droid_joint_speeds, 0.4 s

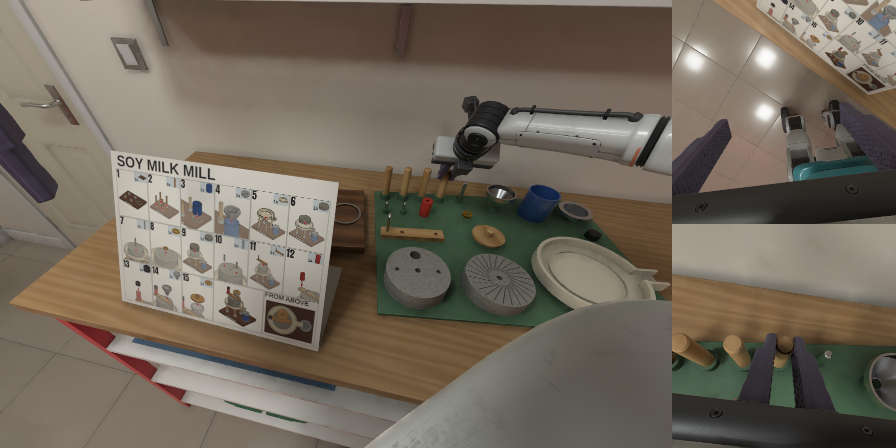R joints 110 80 -121 93 58 -59 66, 529 -614 97, 46 -41 -79, -67 -74 0, 19. L joints 146 27 -116 86 -43 98 -129, 416 145 373, 0 0 -100, 0 -100 0, 128. Torso joints 400. Base. Head -30 43. Camera 142 -41 494, 63 -37 -68, -50 -87 0

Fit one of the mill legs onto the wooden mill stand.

[0.18, 0.03, 0.20, 0.03, 0.14, -0.30, -0.24, 1.00, 0.00, 0.00, 0.00, 0.00, 0.00, 0.00, 0.00, 0.00, 0.000, 0.000, 0.000, 0.000, 0.00, 0.00]
